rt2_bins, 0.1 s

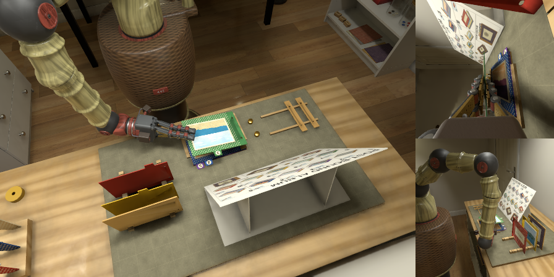R 466 57 81, 38 91 -14, 0 -16 -99, 4. Base. Camera 943 12 831, -51 11 -85, 28 96 -4

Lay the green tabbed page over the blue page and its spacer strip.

0 128 128 127 128 128 128 255 128 128 128
